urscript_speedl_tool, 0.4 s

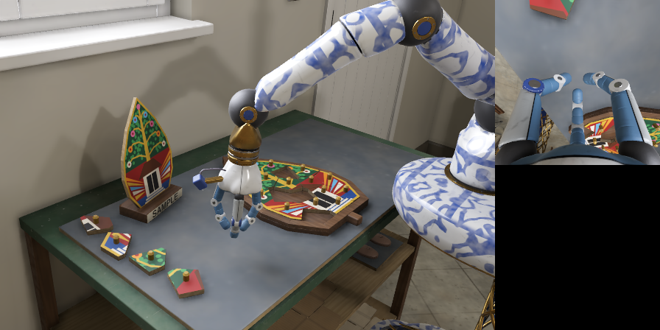R 6 564 831, -6 100 -5, -1 5 100, 23, tips 0 -20 147, 16 10 146, -17 10 147. Base. Camera 653, 3 45 89, 100 -6 0

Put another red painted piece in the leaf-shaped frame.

speedl(in_tool([0.164, -0.178, 0.033, 0.05, 0.06, -0.09]), a=5)
rq_move(213)
set_thumb([0.000, 0.000, 0.000])
set_index([0.000, 0.000, 0.000])
set_middle([0.000, 0.000, 0.000])
set_base([0.000, 0.000, 0.000])
